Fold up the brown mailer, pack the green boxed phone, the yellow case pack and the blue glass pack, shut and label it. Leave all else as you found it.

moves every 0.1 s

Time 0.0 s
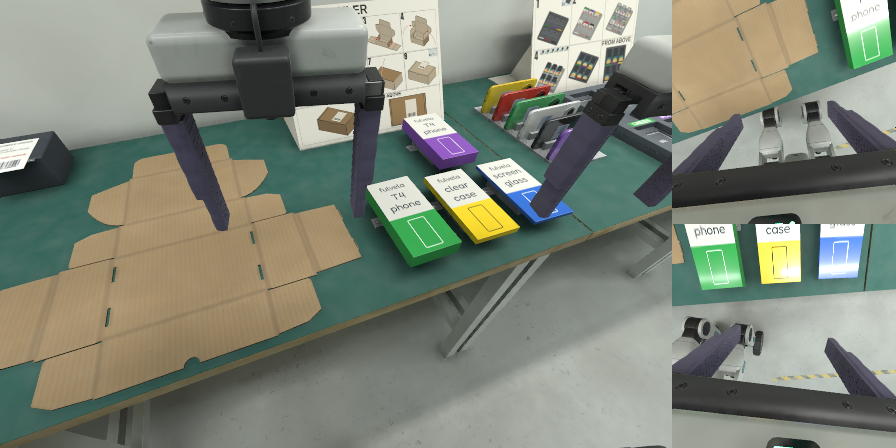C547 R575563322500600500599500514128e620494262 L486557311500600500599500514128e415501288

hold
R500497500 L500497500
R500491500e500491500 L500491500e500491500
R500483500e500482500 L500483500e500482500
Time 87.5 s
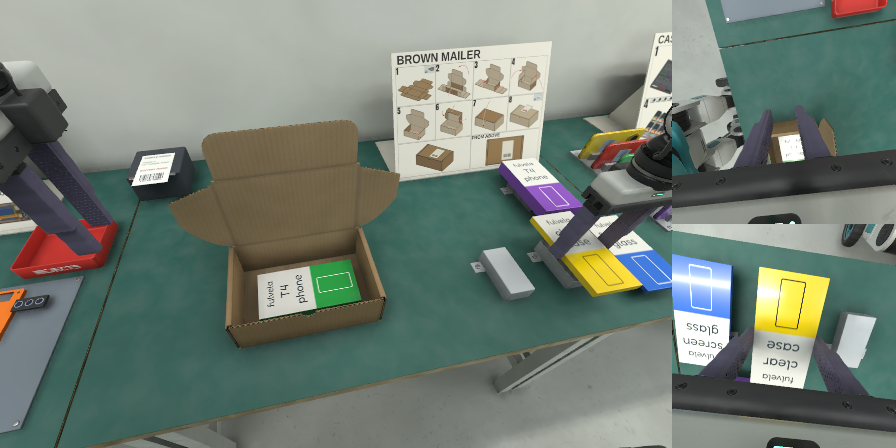C547 R610610343500600501402500480086e629530270 L425570314500600499479501598035e379498255

R451472493499476500500e495490509
R440487492499468500500e491489517
R436495491499465500500e489489520
R435498490500465500500e485488524
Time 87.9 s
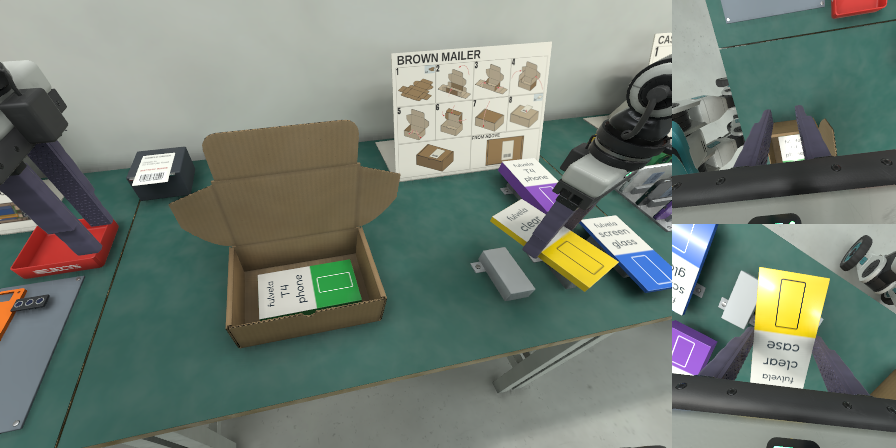C547 R586602339501600500420501440086e626526276 L425570314500600499479501598035e379498255

R435499491500465501500
R435499491499464501500
R435499491499464501500
R435499491500465501500
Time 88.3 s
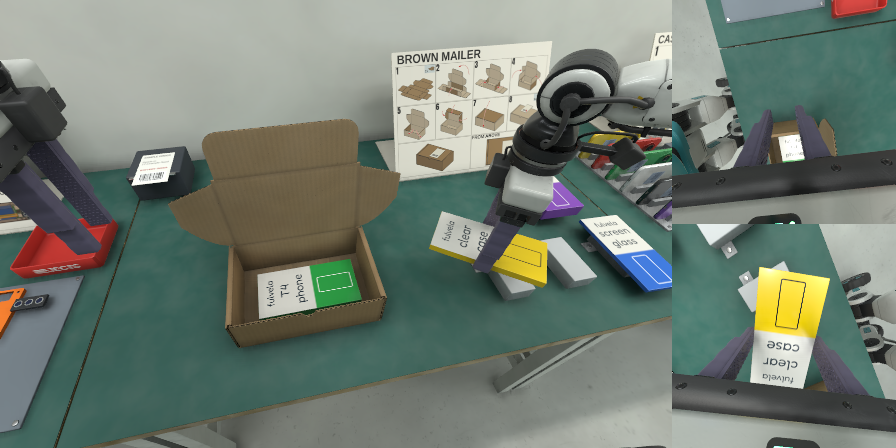C547 R557601335501600500463501407086e616521290 L425569314500600499479501598035e379498255

R435499491500465501500e464491533
R435499492500465501500e458491533
R435499492500467501500e454494531
R435499494500480501500e450495528
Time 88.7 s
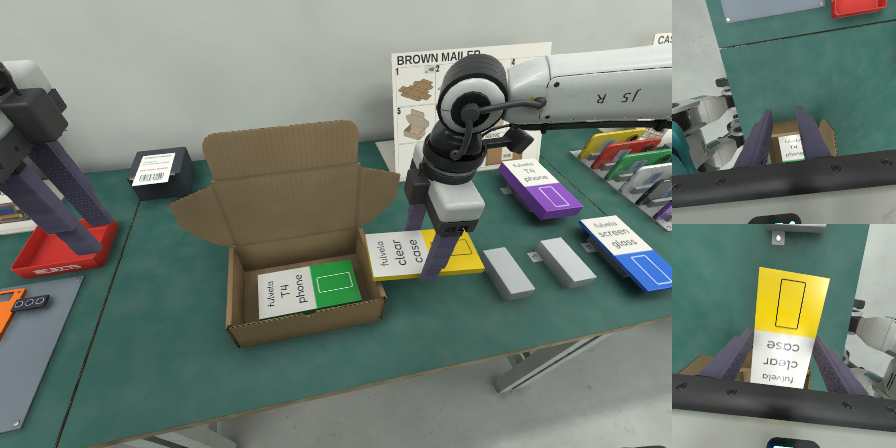C547 R529601331501600500516500401086e597518305 L425570314500600499479501598035e379498255

R435500495
R435501496
R436502496500500501500
R437507495
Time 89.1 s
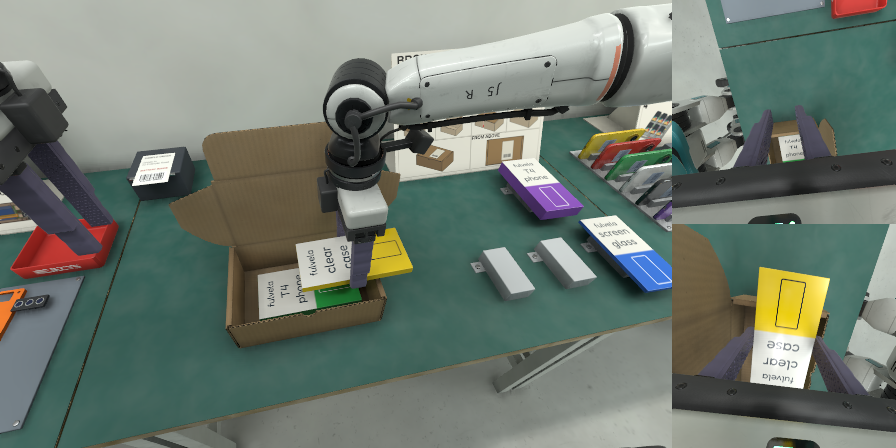C547 R500602328501600500522499402086e571518314 L425570314500600499479501598035e379498255

R441511495
R464508497e466504502
hold
R501499502
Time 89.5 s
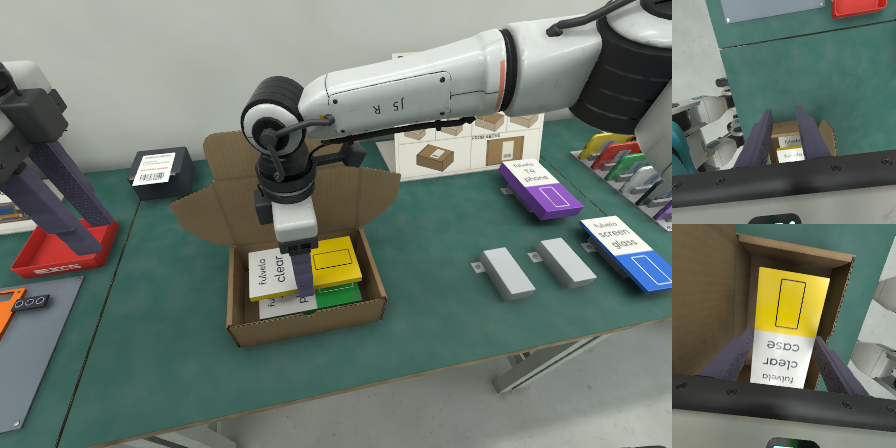C547 R484605327501600500522500402086e556520316 L425570314500600499479501598035e379498255

hold
hold
hold
R501512501
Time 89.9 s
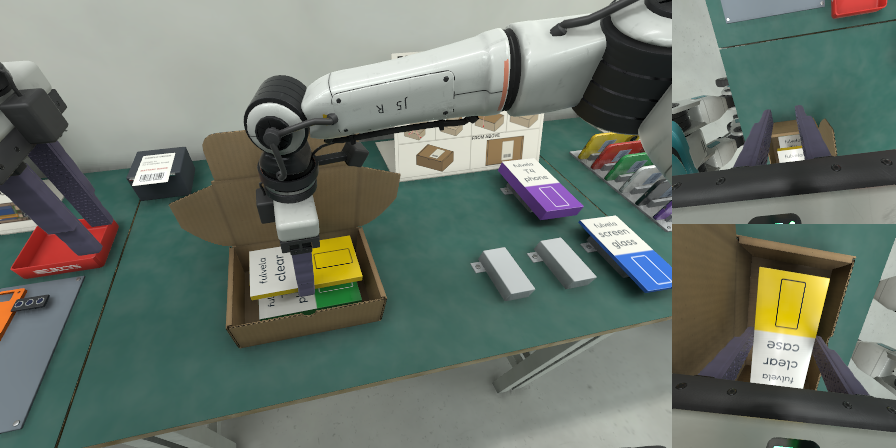C547 R484605327500600500521500402086e556520316 L425570314500600499479501598035e379498255

R501523501500501500500
R501528501
R500526500
R500520500
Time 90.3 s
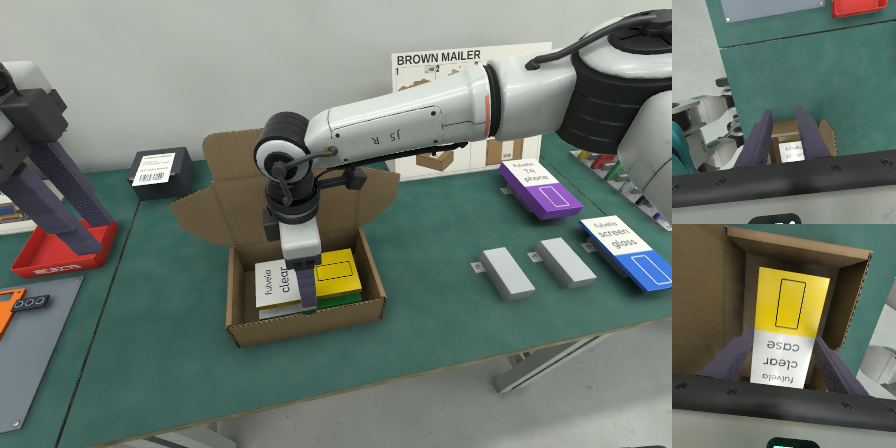C547 R484616327500600500520500402086e555526317 L425570314500600499479501598035e379498255

R500514500
R500510500
R500506500500500500514
R500502500
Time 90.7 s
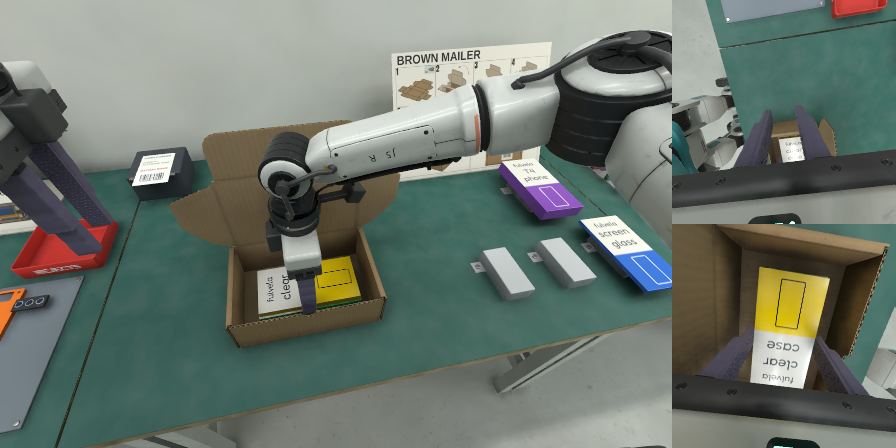C547 R484621327500600500520500402086e554529317 L425570314500600499479501598035e379498255

hold
hold
hold
hold
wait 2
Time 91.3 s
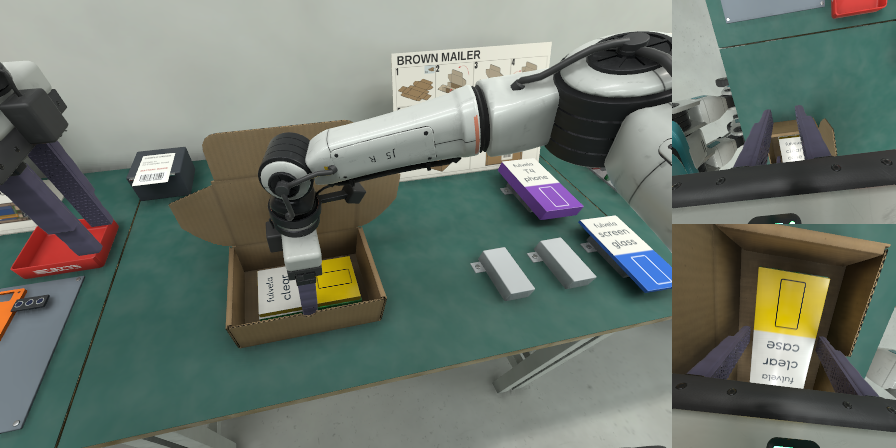C547 R484621327500600500520500402100e554529317 L425570314500600499479501598035e379498255

R500474499
R503449498
R519448500
R537463501e539475493
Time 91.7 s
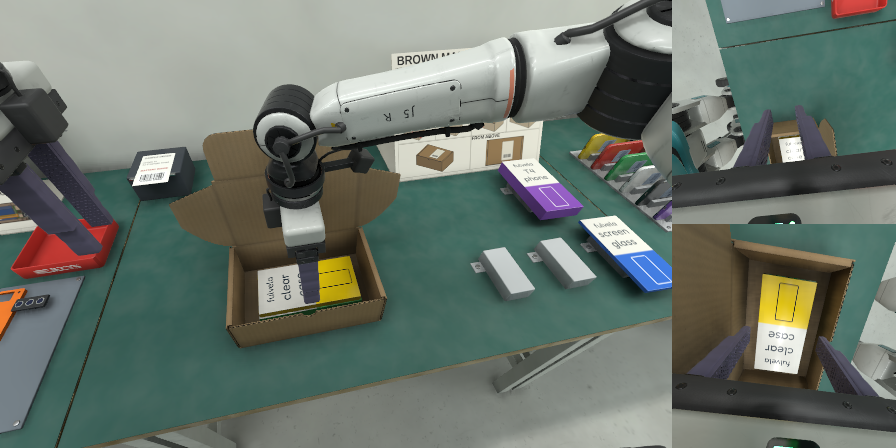C547 R487605327500600501521501402100e560520316 L425570314500600499479501598035e379498255

R551480502
R559493503
R563498504
R564499504500501499512
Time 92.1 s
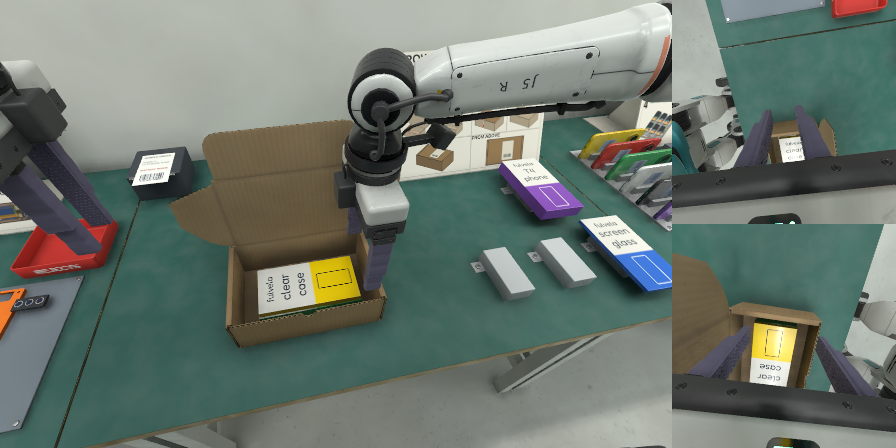C547 R512599328499600500521501402100e584516311 L425570314500600499479501598035e379498255

R563499505500507499500
R562499506499514499500e549502472
R562500507499521499500e544503470
R562500508499527499500e541506468
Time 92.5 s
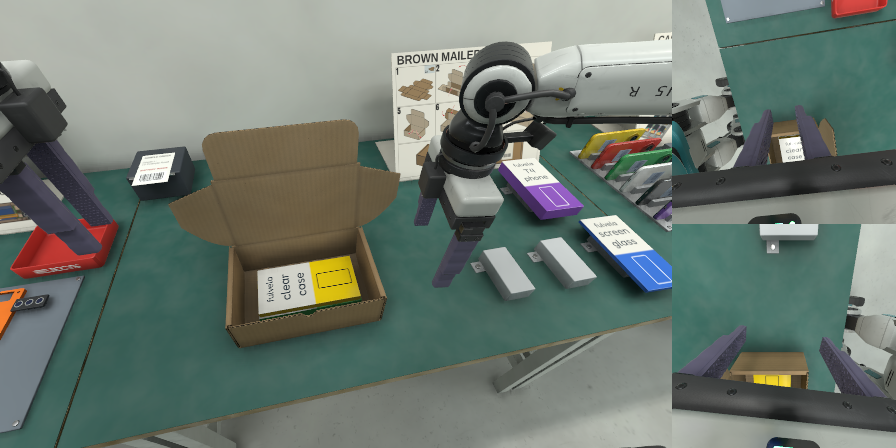C547 R539598331499600500501500400112e606518298 L425570314501600499479501598035e379498255

R563500509500529499500e537509467
R562500509500529499500e532509467
R562501508500529499500e527510468
R561500509500529499500e523511470
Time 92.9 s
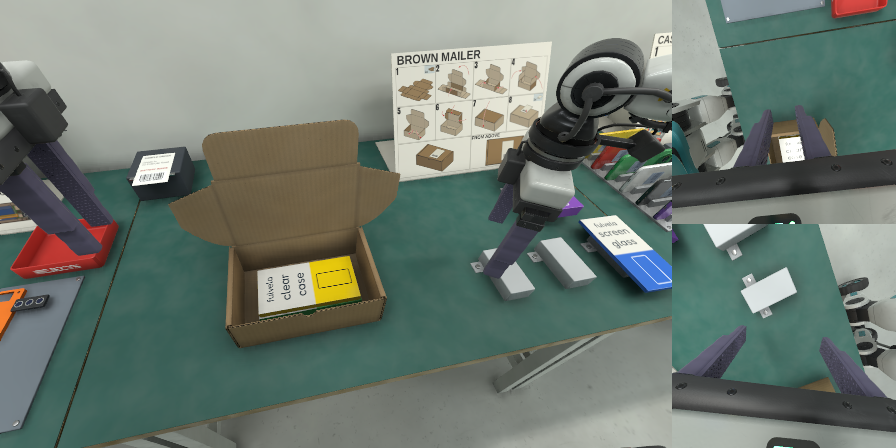C547 R567598335499600500458500409112e621522283 L425570314500600499479501598035e379498255

R562500509500528499500e519510472
R562500509500528499500
R561500509500529499500
R561500510500529499500
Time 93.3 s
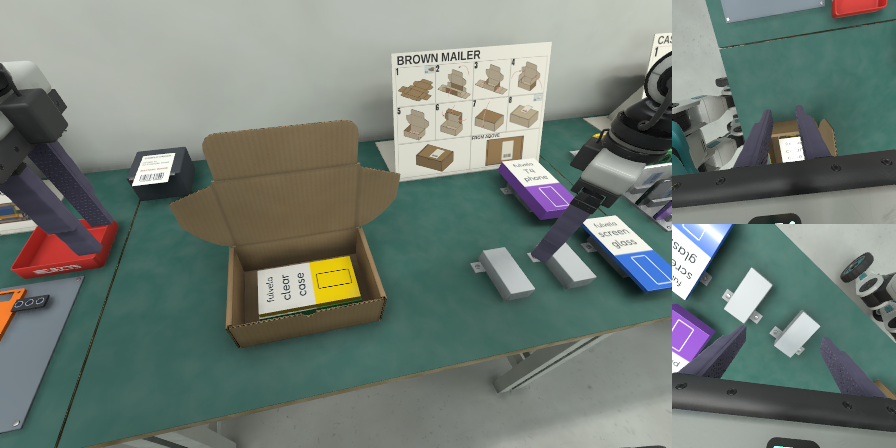C547 R594599339500600500423500436112e628527272 L425570314500600499479501598035e379498255

R562500509500528499500
R562501509500527499500
R561503510500524499500
R560507511500520499500
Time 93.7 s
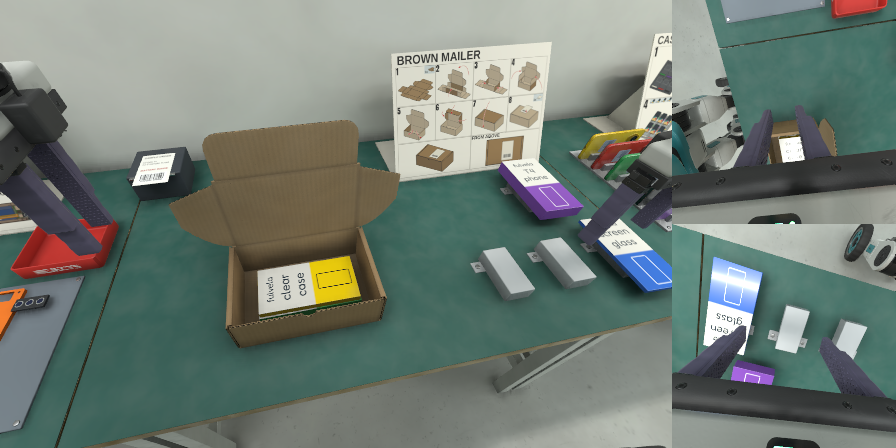C547 R621599343499600499404499473112e630530269 L425570314500600499479501598035e379498255

R559513512501511499500e495496512
R554517511e493496517
R533510508e495500512
R511504504
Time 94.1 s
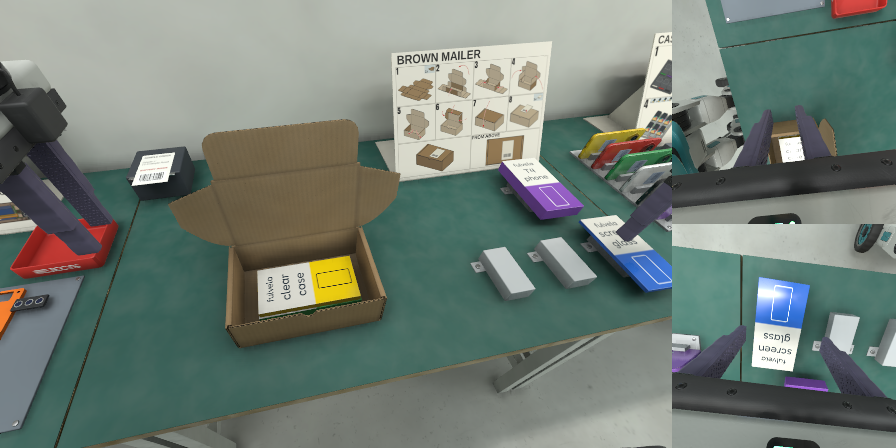C547 R642605347499600499401499483112e628529274 L425570314500600499479501598035e379498255

hold
hold
hold
R500500500
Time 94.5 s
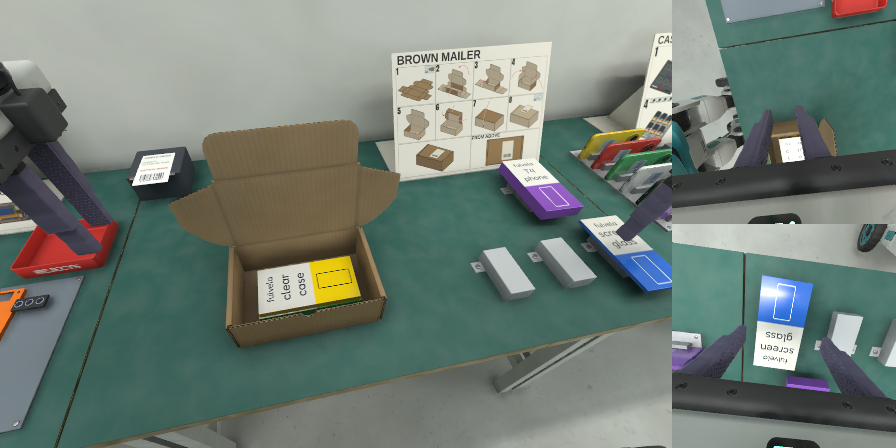C547 R643605348500600500402500482112e628529274 L425570314500600499479501598035e379498255

R502507502500500500493
R505519506499501500500
R504529507
R502533504500501500500
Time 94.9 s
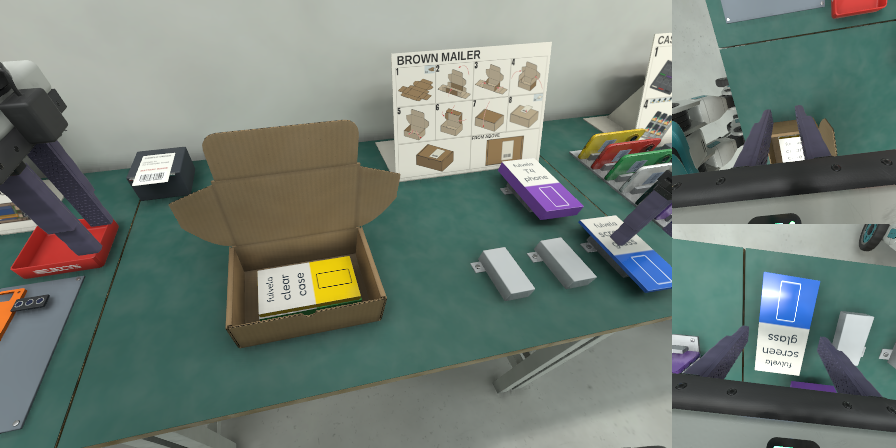C547 R644610349500600499401500483105e626531279 L425570314500600499479501598035e379498255

R501527500501501500496
R500517500
R500508500
hold
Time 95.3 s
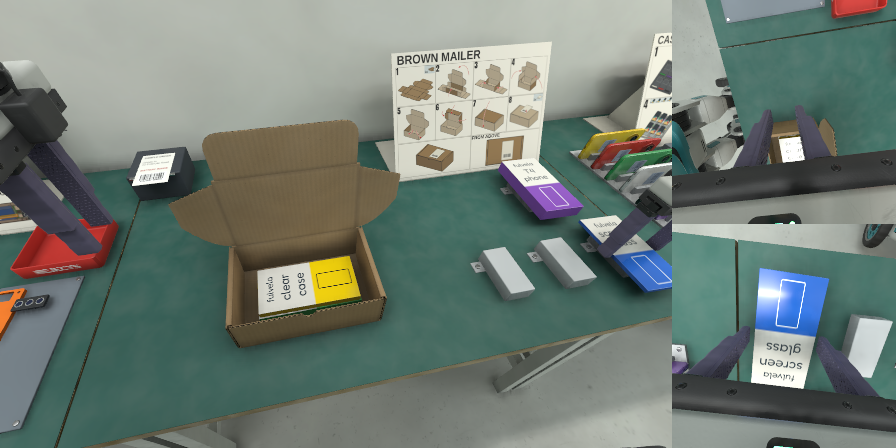C547 R644621349500600500401500484101e625533280 L425570314500600499479501598035e379498255

R500500500
hold
R500500500500500500460
R500500500500500500460
R500500500500500500460
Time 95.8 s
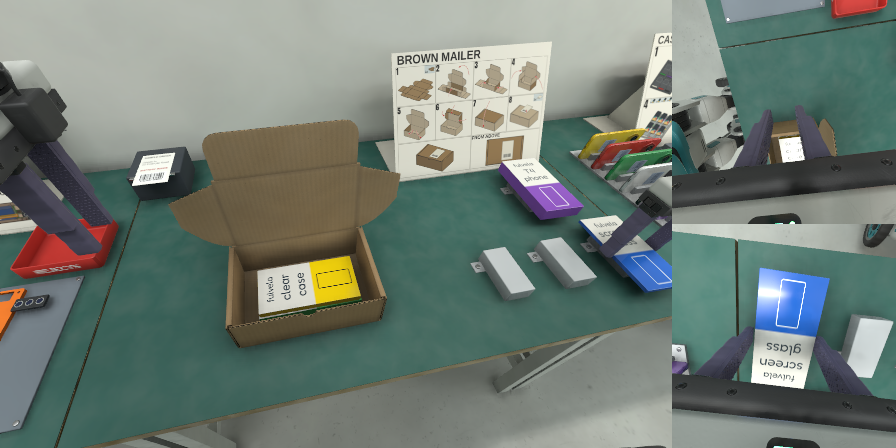C547 R644621349500600500401500484088e625533280 L425570314500600499479501598035e379498255

R500500500500500500460
R500500500500500500490
R500500500500500500490
R500500500500500500490
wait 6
R497474500
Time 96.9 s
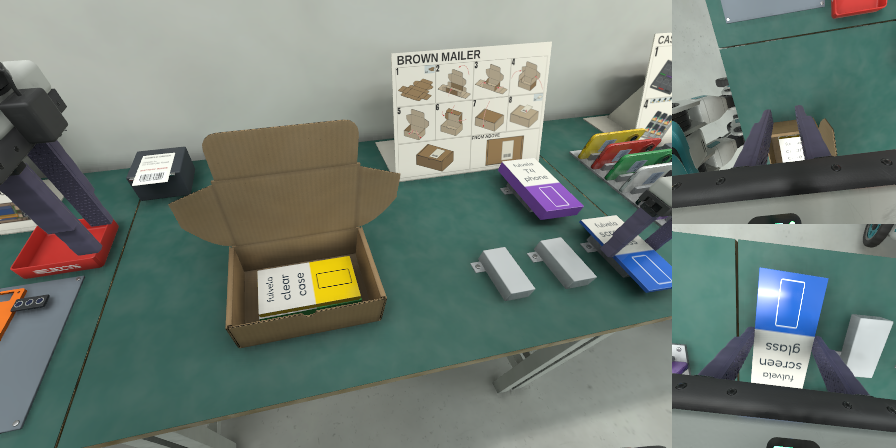C547 R644620349500600499401500484086e625533280 L425570314500600499479501598035e379498255

R491450499500498500500
R473453495500492500500
R456470492499485500500
R445486491499480500500
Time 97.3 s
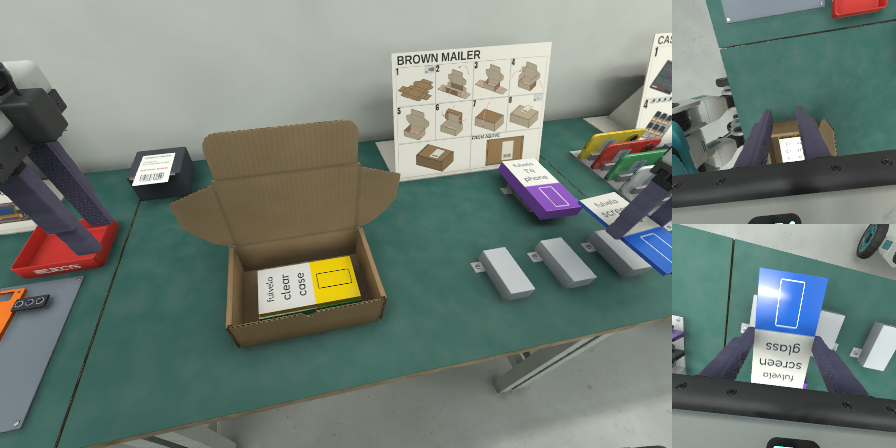C547 R630602347501600501405501468086e628529273 L425570314500600499479501598035e379498255

R440495490499477501500
R439499490499475501500e500497499
R438499491499475501500e497493505
R437500491500475501500
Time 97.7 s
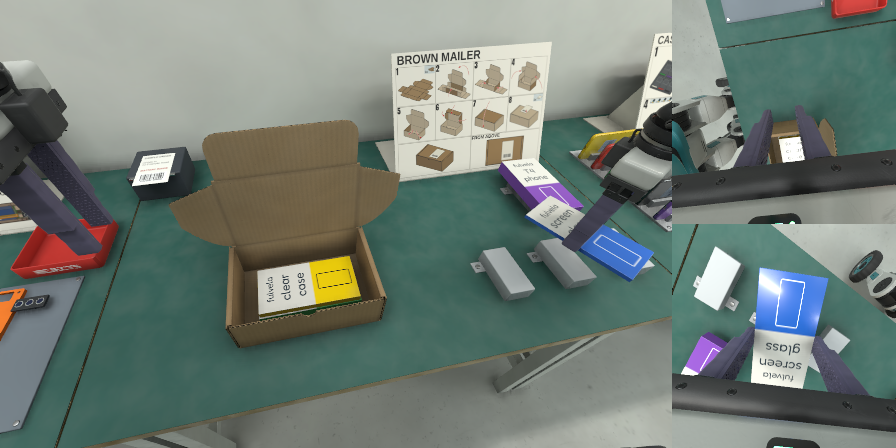C547 R604602343501600500423501436086e629528272 L425570314500600499479501598035e379498255

R438500490500475501500
R438500490499475501500
R438499490499475501500
R438499490500475501500e483490525
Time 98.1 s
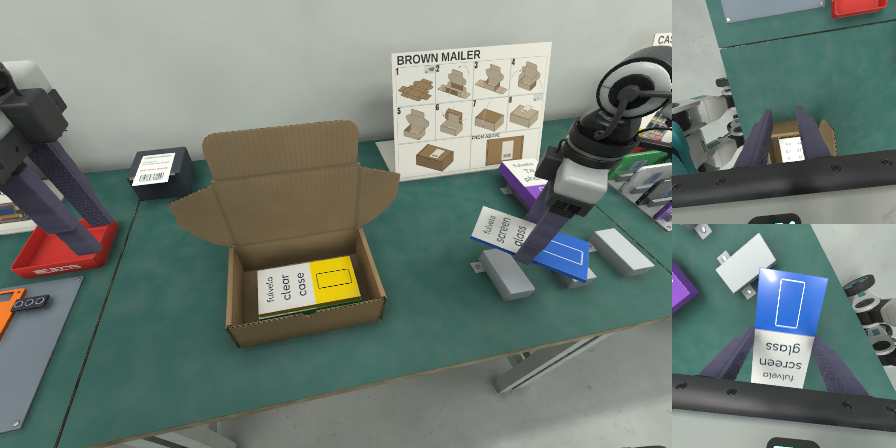C547 R577601339501600500453501412086e624525279 L425570314500600499479501598035e379498255

R439500490500476501500e479486527
R439499490500476501500
R439499491500475501500
R439499491499476501500
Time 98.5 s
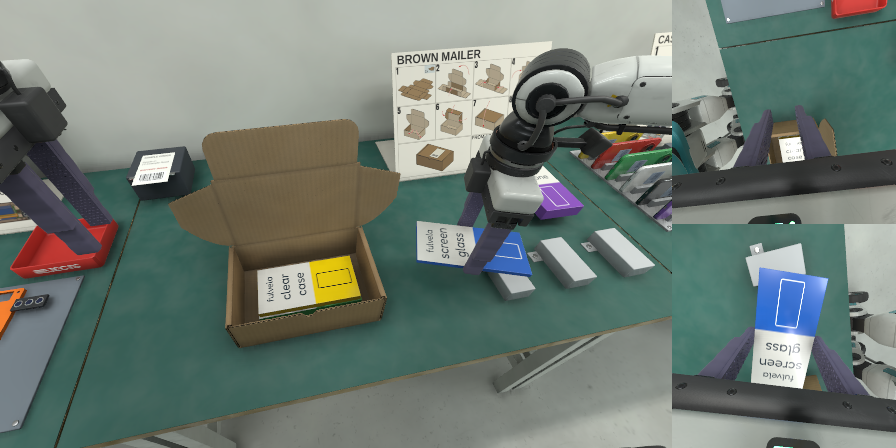C547 R550601334501600500489500401086e613520292 L425570314500600499479501598035e379498255

R439500491499476501500
R439499491500478501500e458492530
R439499492500481501500
R439500494500488501500
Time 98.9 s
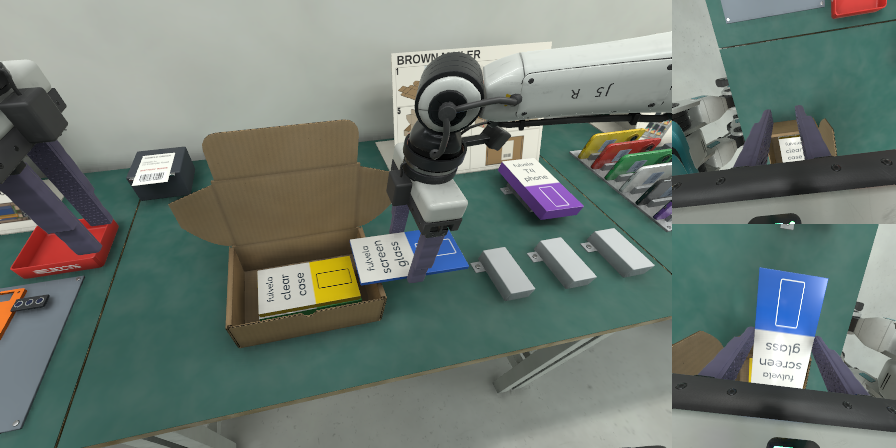C547 R523601330501600500520500402086e595517306 L425570314500600499479501598035e379498255

R440501495
R439501496
R439502497e444499514
R440507496
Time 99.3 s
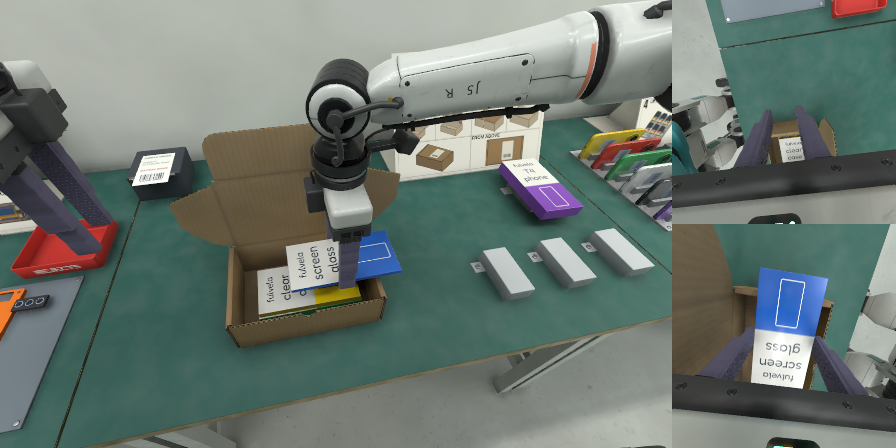C547 R496602328501600499521499402086e570517314 L425570314500600499479501598035e379498255

R445510495
R466508497
hold
R501500501
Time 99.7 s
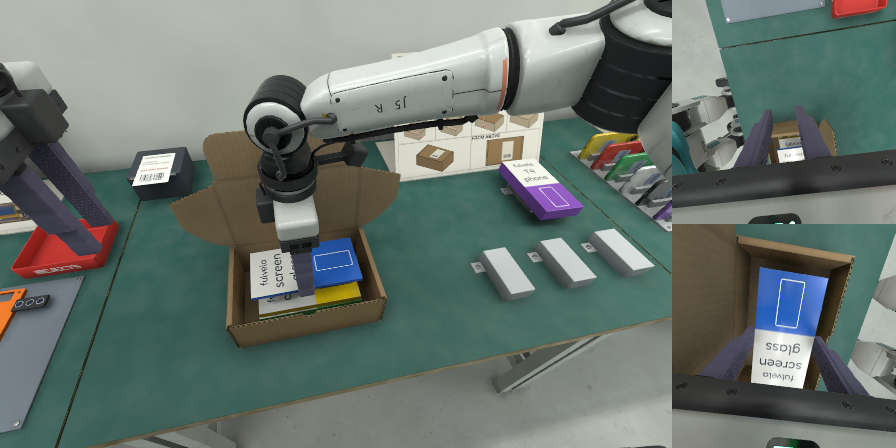C547 R484605327500600500521500402086e556520316 L425570314500600499479501598035e379498255

hold
hold
hold
R500517501
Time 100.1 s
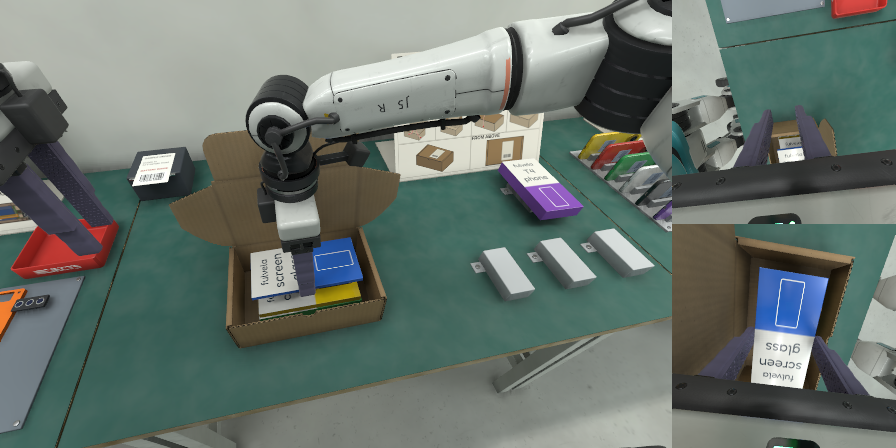C547 R484605327500600500521500402086e556520316 L425570314500600499479501598035e379498255

R500533501501500499500
R500530501
R500517501
R500509500
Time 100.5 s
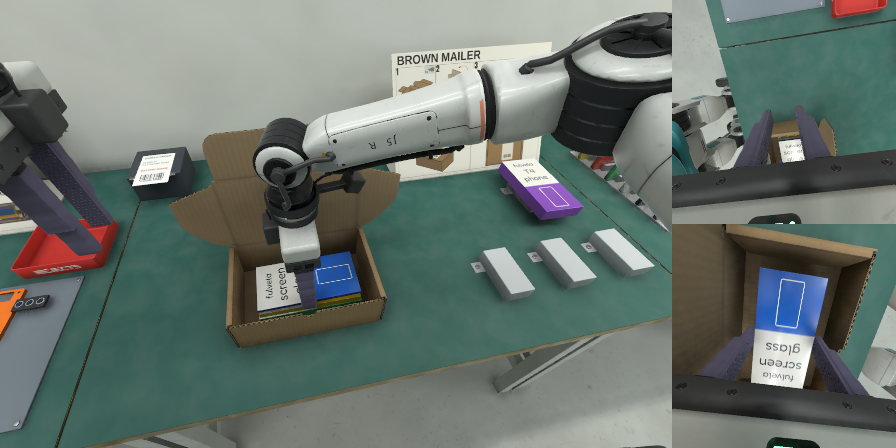C547 R484617327501600500521500402086e554526317 L425570314500600499479501598035e379498255

R500505500500500501514
R500503500
hold
hold
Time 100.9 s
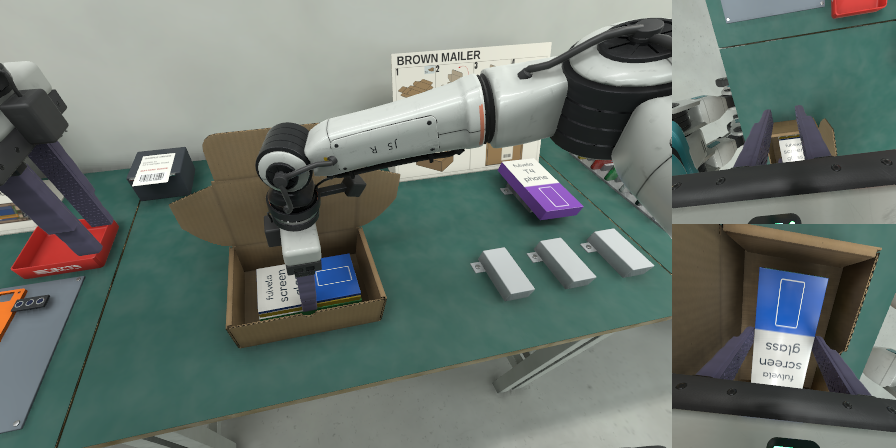C547 R484618327500600500521500402099e554527317 L425570314500600499479501598035e379498255

hold
hold
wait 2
R500478499 L509501515
R502456499 L518502530501500500500
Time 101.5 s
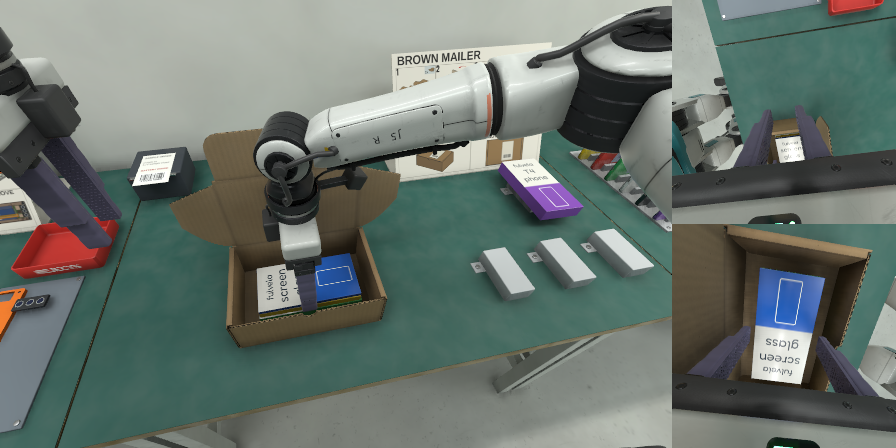C547 R484611327500600501521501402100e555525317 L427570319500600499479501598035e381497258

R508449501 L523502536
R515453503499500499460 L522502536
R523456507499500499460 L522502536e530498529
R530460509500500500460e528477491 L520502534
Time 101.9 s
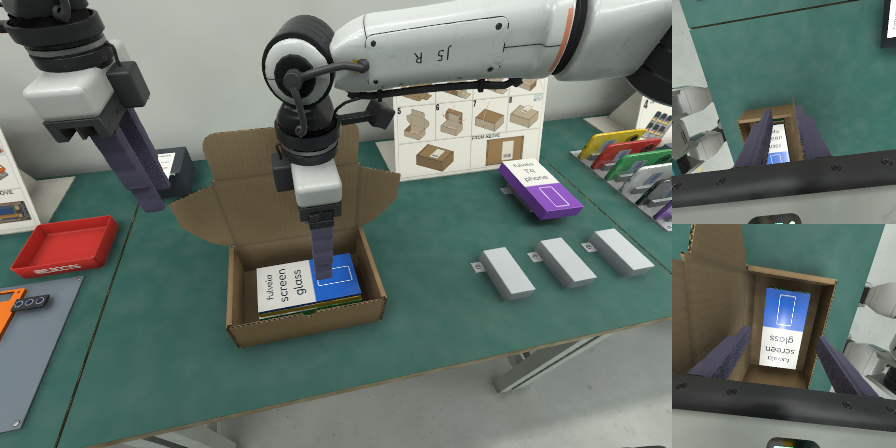C547 R492590329500600500521500402100e563514314 L437571334500600499479501598035e393496272

R533462510e530480490 L513502521
R533463512
R533467517499500499460
R533473524499500499476 L499499500
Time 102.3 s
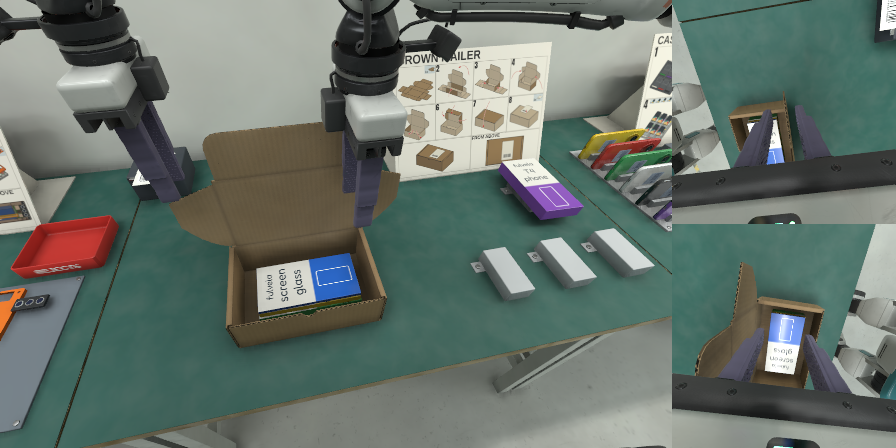C547 R507575336500600500521500402060e576507310 L439571338500600500479500598035e397497276

R533479531
R532485535
R526495538
R519504537
